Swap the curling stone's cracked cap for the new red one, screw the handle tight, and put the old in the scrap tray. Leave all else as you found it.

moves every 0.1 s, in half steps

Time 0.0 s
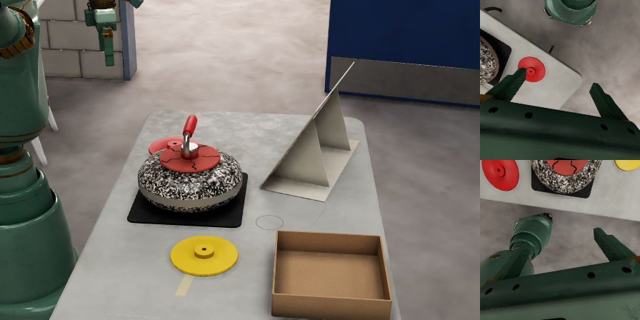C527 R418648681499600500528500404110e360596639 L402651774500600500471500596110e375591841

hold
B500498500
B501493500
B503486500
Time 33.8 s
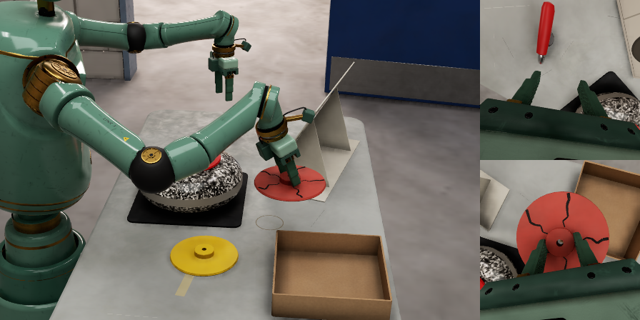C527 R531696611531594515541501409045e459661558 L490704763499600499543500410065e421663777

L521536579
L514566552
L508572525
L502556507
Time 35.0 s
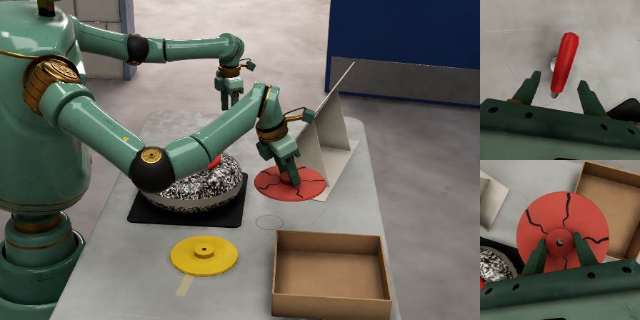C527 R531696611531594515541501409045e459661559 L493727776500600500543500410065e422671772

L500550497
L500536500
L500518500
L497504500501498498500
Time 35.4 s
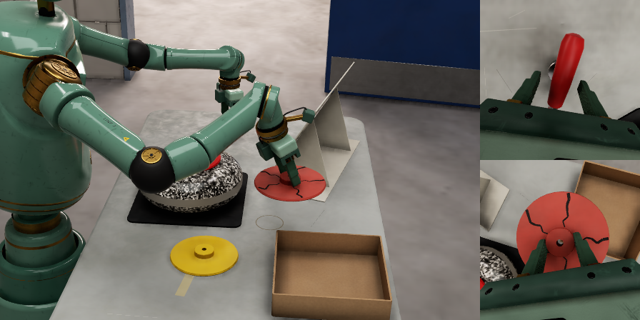C527 R531696611531594515541501409045e459661559 L493735776500600500543500410065e422674769

hold
L500498500
hold
L500498500500500500460
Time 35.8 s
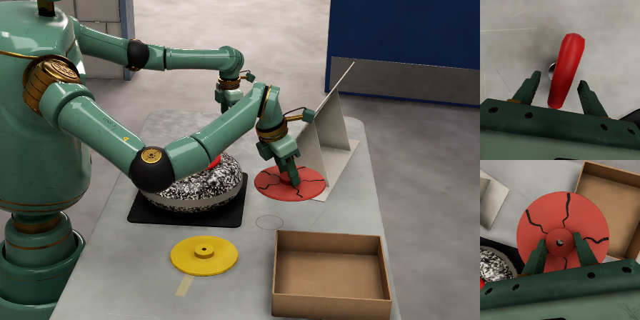C527 R531696611531594515541501409045e459661559 L493735776500600500544500410065e422674770

L497500500500500500460
L497500500498500499460
L498500499500500500472
hold
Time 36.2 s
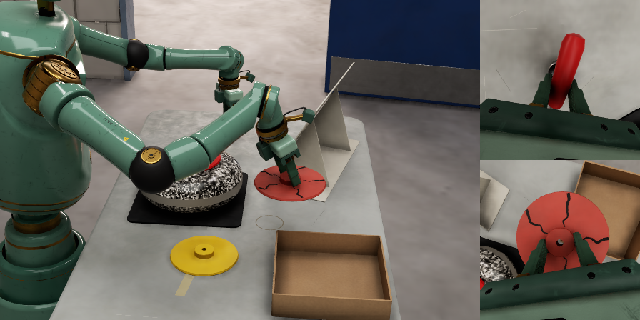C527 R531696611531594515541501409045e459661559 L493735776501600500544500410028e422674770

hold
hold
hold
L498468499
L497436500
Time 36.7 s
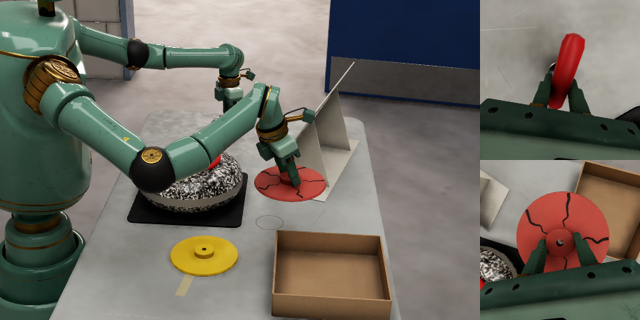C527 R532696611531594515541501409045e459661559 L493731775500600501544500410028e421674770

L499404502
L498390499
L496384489
L490390474499500502500
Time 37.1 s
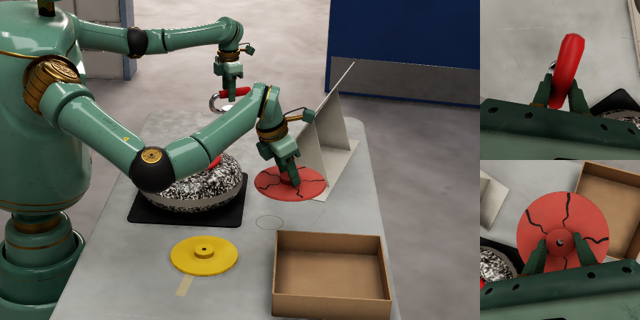C527 R531696611531594515541501409045e459661559 L493709774501600500544500410028e421666775

L484406449
L478424428
L473450409
L470470399499502502500
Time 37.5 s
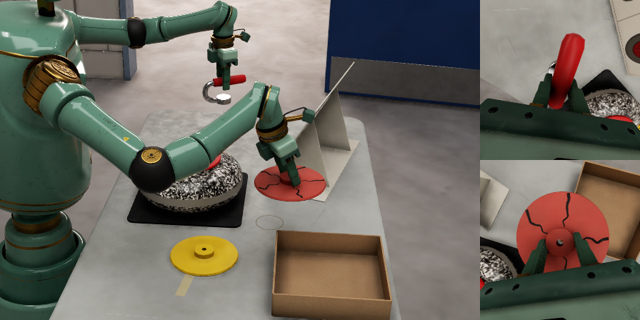C527 R531696611531594515541501409045e459661559 L489696757501600500544500410028e422660778

L470486394
L471494392
L470496391
L471496395
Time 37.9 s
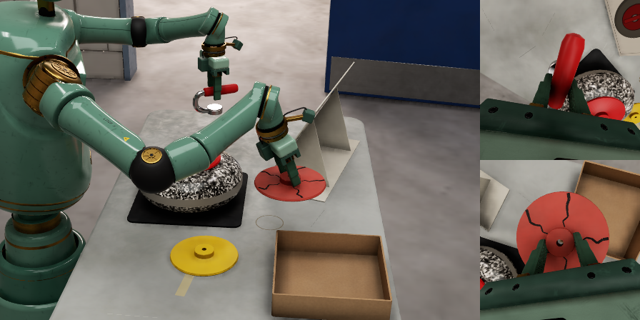C527 R531696611531594515541501409045e459661559 L483695734501600500543500410028e425658775

L475496413
L482496437e519500477
L489496466
L496496489500500500500
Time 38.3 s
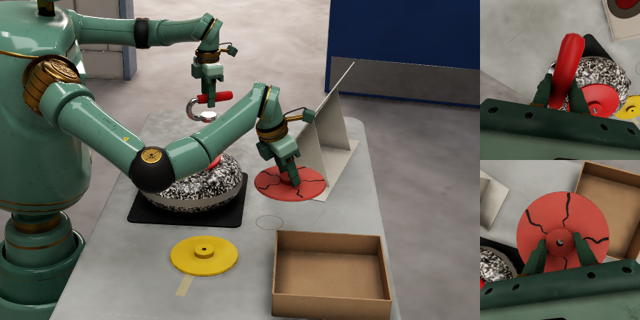C527 R531696611531594515541501409045e459661559 L480695723500600500543500410028e429658770

hold
hold
L492498475
L484498449
L479496424502500501500
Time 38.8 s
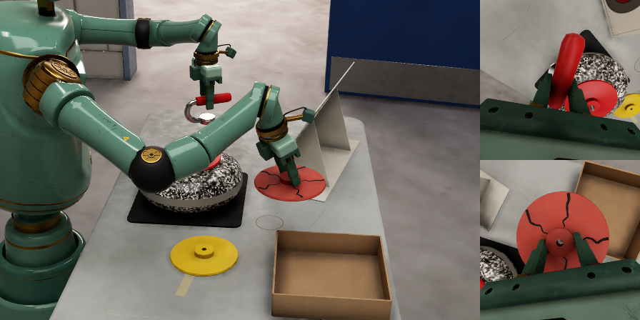C527 R531696611531594515541501409045e459661559 L479695718501600500543500410028e431657768

L475496410
L472496403
L472498403e531498443
L473498406
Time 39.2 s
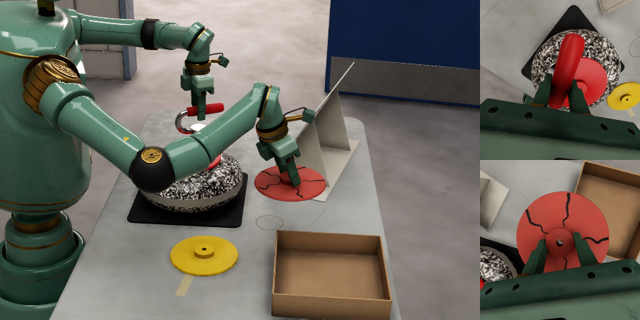C527 R531696611531594515541501409045e459661559 L474695698500600500543500410028e438655757

L473498409
L479496427
L486496450
L492498475
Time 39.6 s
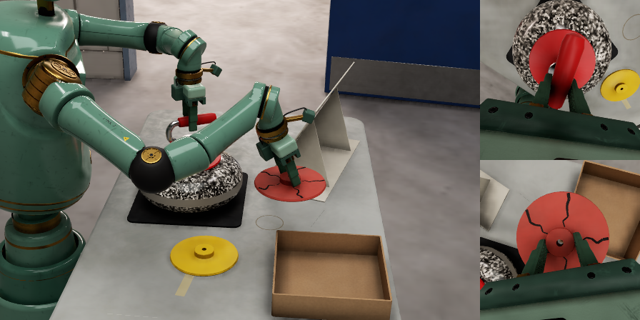C527 R531696611531594515541501409045e459661559 L470695682500600500543500410028e442653746

hold
hold
hold
hold
L498500499
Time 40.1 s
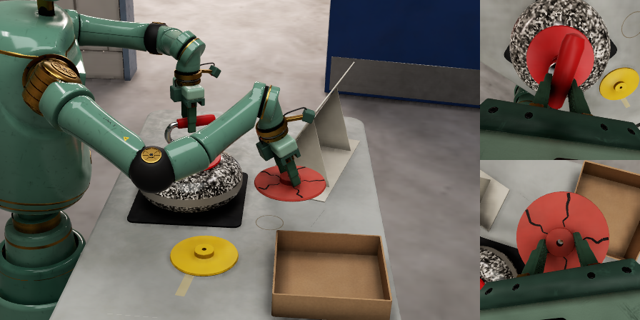C527 R531696611531594515541501409045e459661559 L470695681500600500543500410028e443653746

L500504497
L500508497
L498508499
L497506500
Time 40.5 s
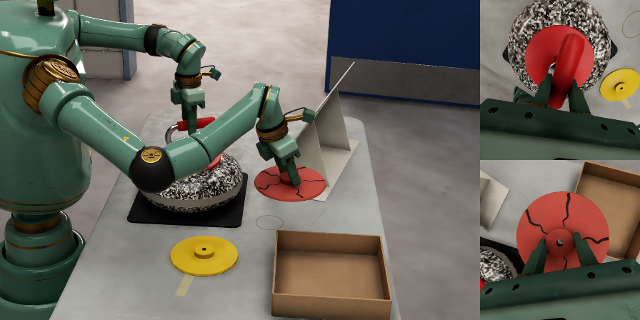C527 R531696611531594515541501409045e459661559 L470697680500600500543500410028e443655745

L499504502
L500502500
hold
hold
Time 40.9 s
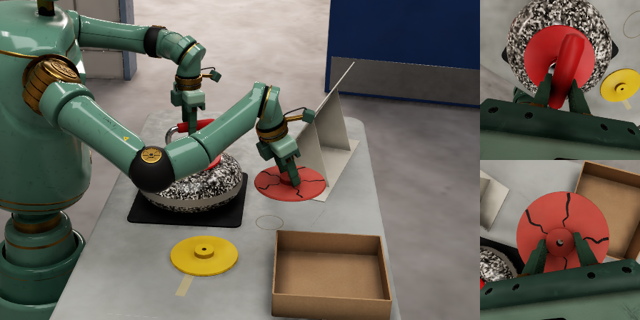C527 R531696611531594515541501409045e459661559 L470698680500600500543500410028e442656745

hold
L497504500
L497508500500504500500
L497506500500524500500
L499504502500548500500e497526495
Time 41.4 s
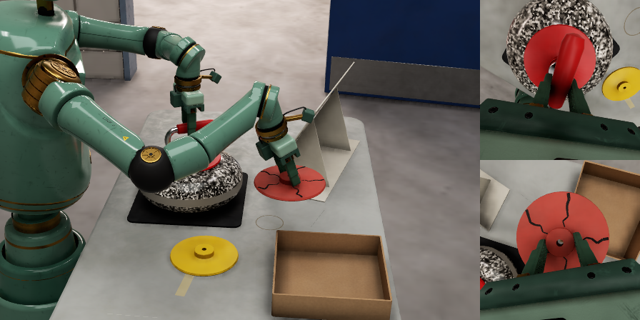C527 R531696611531594515541501409045e459661559 L470699680500600500537500407028e442657745

L499504502500566500500
L497504500500578500500
L496502502500582500500
L496502502500582500500
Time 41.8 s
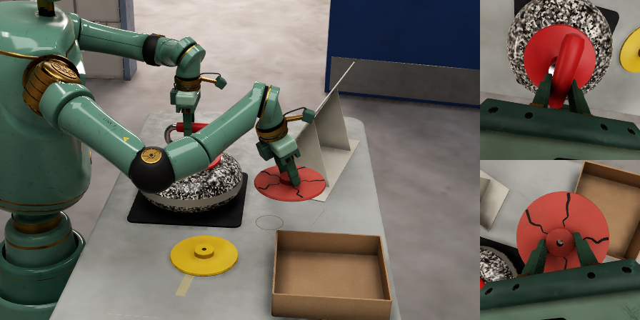C527 R531696611531594515541501409045e459661558 L469699680500600500484500401028e441662744

L495502503500574500500
L496502505498560499500e494512501
L495494503500536500500
L495488503
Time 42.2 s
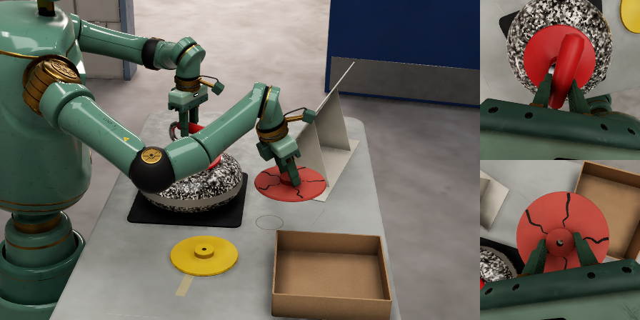C527 R532696611531594515541501409045e459661558 L469699680500600500444500417028e441664743

hold
hold
hold
hold
L495488503500500500523
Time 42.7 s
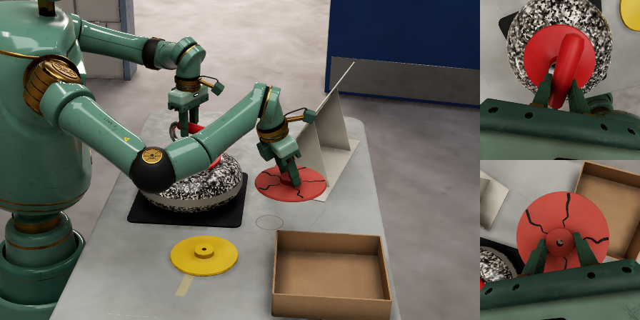C527 R532696611531594515541501409045e459661559 L469699681500600500444500417028e441664743

hold
hold
hold
L504502495500500500540
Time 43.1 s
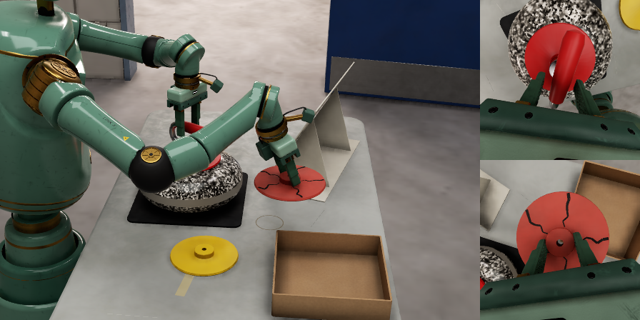C527 R531696611531594515541501409045e459661559 L469698681500600500444500417051e441663743

L511506473500496500540
L520512447500492500529
R498498499 L519510425500488500500
L509504415498484499500
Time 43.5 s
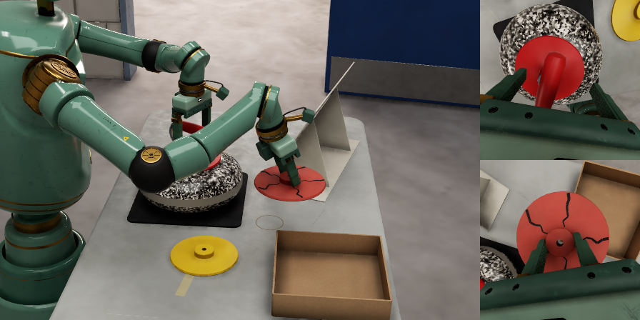C527 R531696611531594515541501409045e459661559 L473700671499600501448500414110e443663733

L487500418500480497500e507496431
L464498427500478497500e504496444
L439498448498478499500
L428500481500480500500
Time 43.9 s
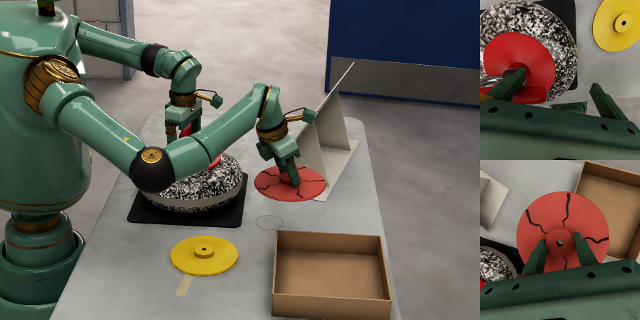C527 R531696611531594515541501409045e459661559 L468700657500600501460500408110e444662722

L433500520500480500500
L447500550500478500500
L478500572499478502500
L510502580500478503500e487504574
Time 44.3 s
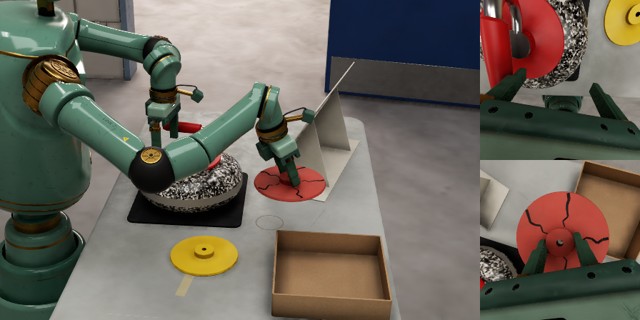C527 R531696611531594515541501409045e459661558 L456700662501600500475500403109e444659734

L549502570500478503500
L577502551499478502500
L593500518500480500500
L594500485501480498500
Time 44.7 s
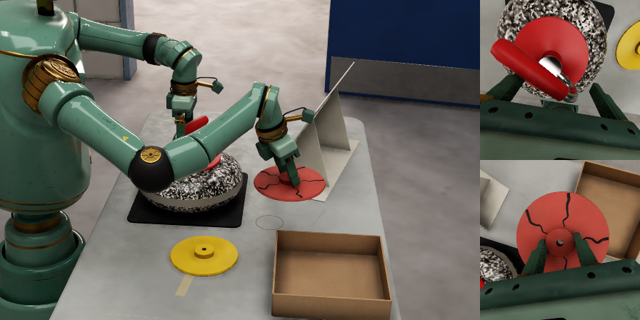C527 R531696611531594515541501409045e459661559 L470700675499600500493500400109e443660739

L576498450500480497500
L552498429500480497500
L515498420498480499500e505496417
L483498422500478497500
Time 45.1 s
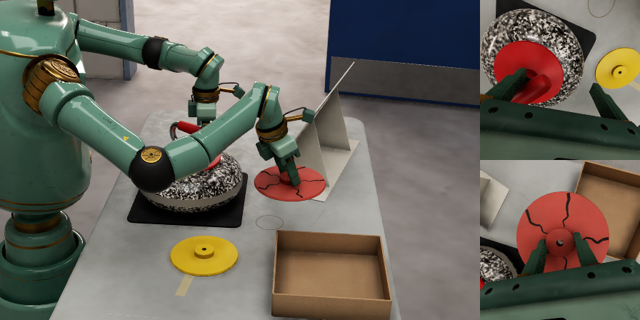C527 R531696611531594515541501409045e459661559 L481700663499600501508501400110e445658723

L453498444500478497500
L433498475498480499500
L430500513498480499500
L440502546500480500500
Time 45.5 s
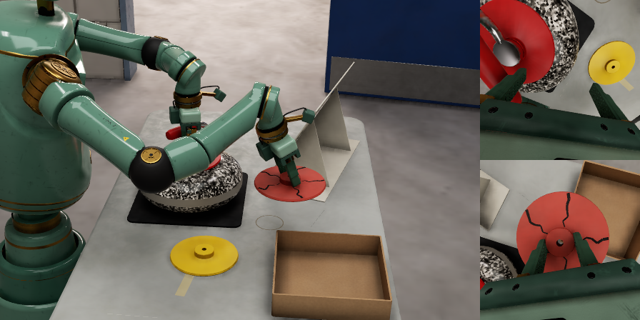C527 R531696611531594515541501409045e459661559 L471700655500600500522500402109e445656723

L465502572500478503500
L496502584500478503500
L535502582499478502500e490506564
L566500568500480500500e493508538
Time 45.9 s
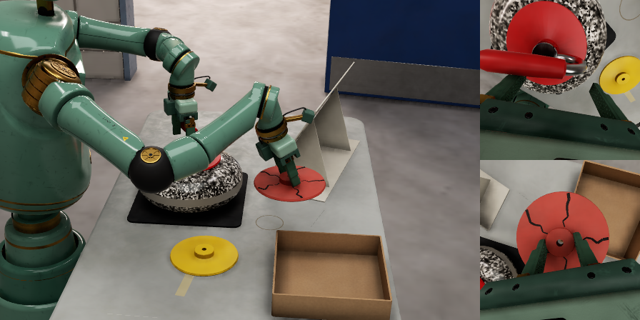C527 R531696611531594515541501409045e459661558 L468700672500600500539500408109e444656739

L587500539500480500500e501502498
L594498504500480500500e508496461
L582498468501480498500e512492428
L559498442501480498500
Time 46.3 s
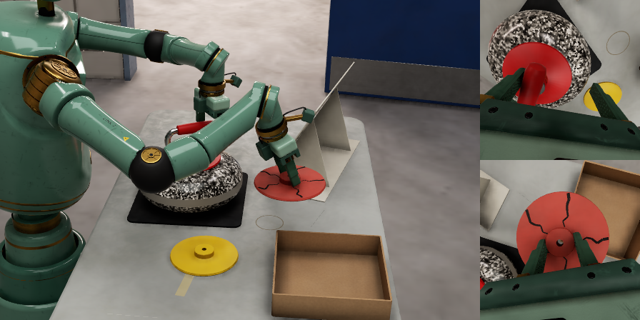C527 R531696611531594515541501409045e459661558 L486701675499600500553501415110e445655732

L526498426500480497500
L493498425500480497500
L459498442500480497500
L435498466500478497500
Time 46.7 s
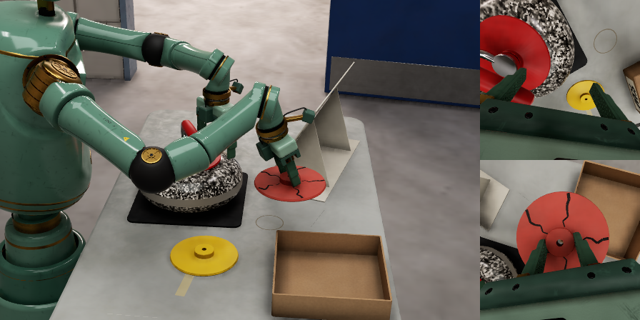C527 R531696611531594515541501409045e459661559 L486701661499600500565501424109e446653719

L427500505498478499500
L430502539500480500500
L452502569500480503500
L480502589500478503500
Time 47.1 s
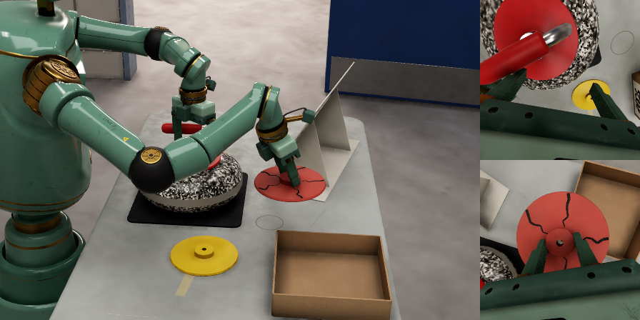C527 R531696611531594515541501409045e459661558 L473700666500600500577500436109e446652732

L517502591500478500500
L546500583500480500500
L557498556500484500500e492506522
L546498529500488500500
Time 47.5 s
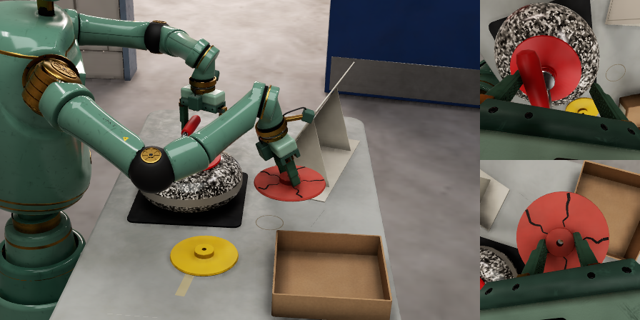C527 R531696611531594515541501409045e459661558 L480701683500600499586500448110e443653744

L495500503
L445500492
L430500488
L445500489502500501500
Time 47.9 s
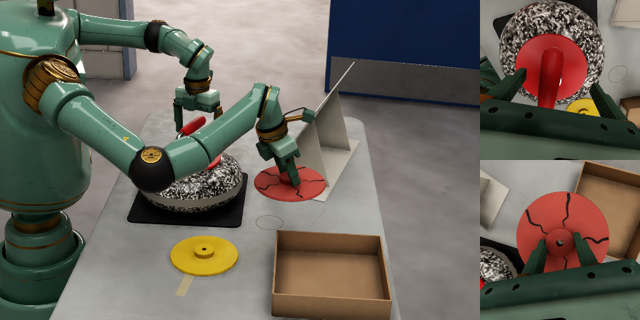C527 R531696611531594515541501409045e459661559 L474701682501600499587499451110e443652747

L469500493
L490498497
hold
L497498500500500500460
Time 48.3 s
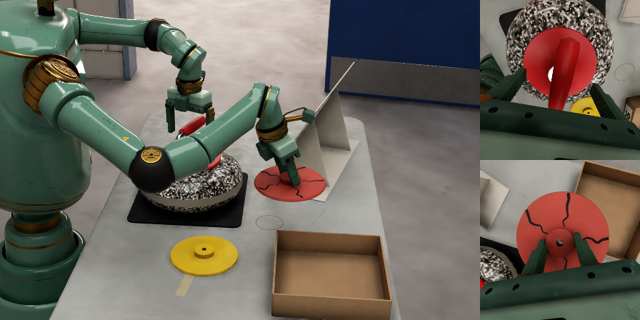C527 R531696611531594515541501409045e459661559 L470701681500600500587500451110e443651747

L497498500500500500460
L500500500500500500460
L500500500500500500460
L498500499500500500460
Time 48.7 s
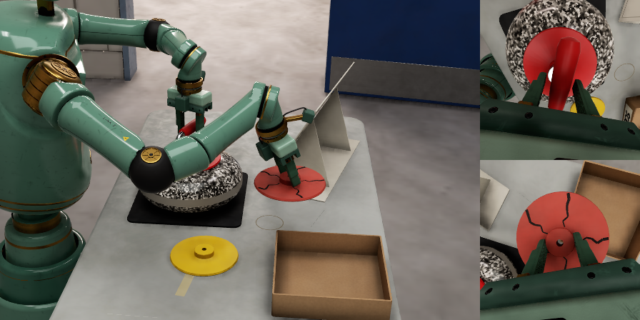C527 R531696611531594515541501409045e459661558 L470701681500600500587500451032e443651747

L497498500500500500468
hold
hold
hold
L498498499500522500500
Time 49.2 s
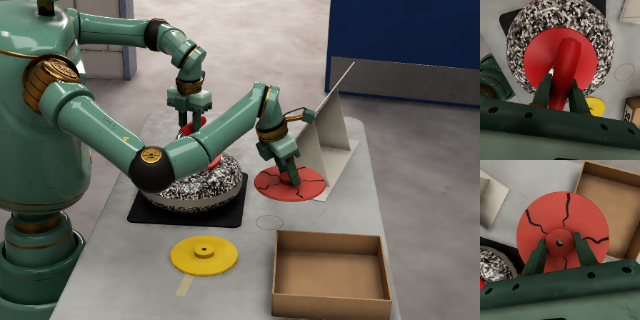C527 R531696611531594515541501409045e459661558 L470701681500600500587500451028e443651747

L498498499500544500500
L498498499498560499500
L498498499498570499500e497530495
L496498499498574499500
